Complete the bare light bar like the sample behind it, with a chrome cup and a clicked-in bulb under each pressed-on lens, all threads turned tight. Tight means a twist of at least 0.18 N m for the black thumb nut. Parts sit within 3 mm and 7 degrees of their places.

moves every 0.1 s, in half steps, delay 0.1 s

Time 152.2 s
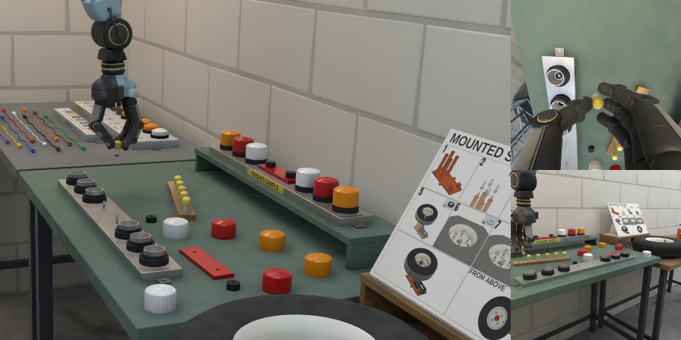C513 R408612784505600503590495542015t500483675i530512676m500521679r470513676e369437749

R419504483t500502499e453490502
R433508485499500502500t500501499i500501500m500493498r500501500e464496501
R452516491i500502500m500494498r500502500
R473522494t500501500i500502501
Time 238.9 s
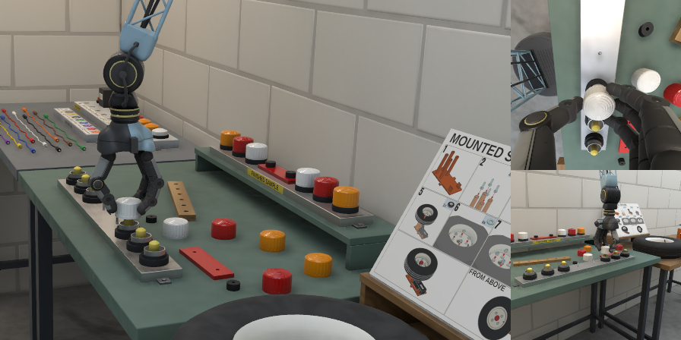C513 R437622679503600501590497543048t500468674i530526677m500540679r470524676e469443677

R500522500
R498514499501500498500
R500510500
R500512500
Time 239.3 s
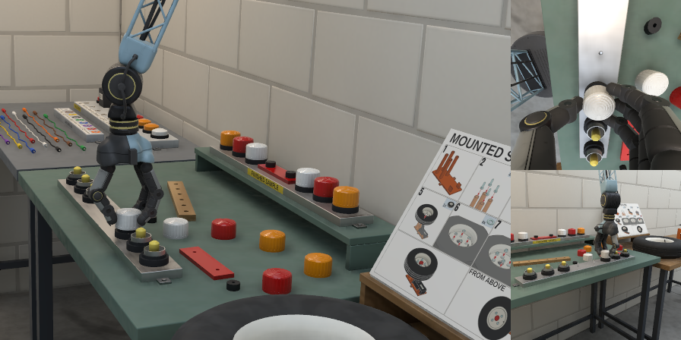C513 R437628679504600501590496543048t500468674i530526677m500540679r470524676e470449677

R500514500
R500514500
R500520500
R501524498t500532487i500488496m500472493r500490497
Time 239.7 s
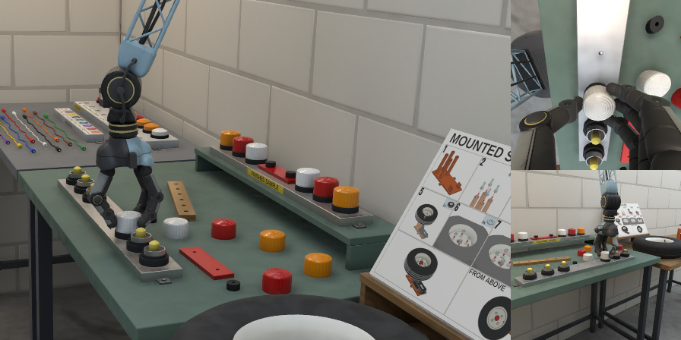C513 R437629679504600501590496543048t500468674i530526677m500540679r470524676e470450677

R501522498
hold
R502516501
R502508501
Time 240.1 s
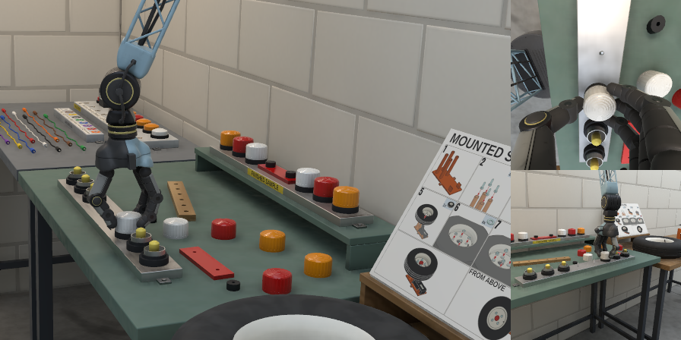C513 R437630679505600501590495543048t500469674i530526676m500541678r470524676e471451677

R502502501
R502498501
R502498501
hold
